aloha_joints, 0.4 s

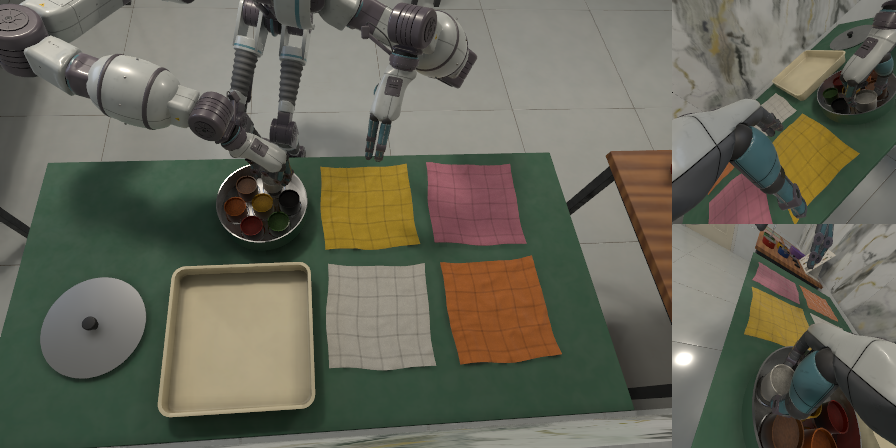R joints 134 18 -99 109 90 -44 9, 594 228 871, 0 1 -100, 12 99 1, 31, tips 22 21 153, 22 92 154, 9 55 79. L joints 27 65 50 136 79 -103 26, 478 480 1010, 0 0 -100, -100 0 0, 119, tips 21 13 152, 30 -130 154, 6 -130 154. Torso joints 287. Base. Camera 1148 477 1850, -43 -5 -90, -22 97 5
[0.468, 1.139, 0.868, 2.366, 1.374, -1.792, 0.451, 1.00, 0.021, 0.013, 0.152, 0.030, -0.130, 0.154, 0.006, -0.130, 0.154, 2.343, 0.318, -1.732, 1.894, 1.571, -0.771, 0.152, 0.26, 0.022, 0.021, 0.153, 0.022, 0.092, 0.154, 0.009, 0.055, 0.079, 0.287, 0.000, 0.000, 0.000]

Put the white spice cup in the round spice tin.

[0.468, 1.139, 0.868, 2.366, 1.374, -1.792, 0.451, 1.00, 0.021, 0.013, 0.152, 0.030, -0.130, 0.154, 0.006, -0.130, 0.154, 2.334, 0.315, -1.737, 1.891, 1.561, -0.767, 0.153, 0.14, 0.022, 0.034, 0.151, 0.024, 0.080, 0.152, 0.009, 0.055, 0.079, 0.287, 0.000, 0.000, 0.000]
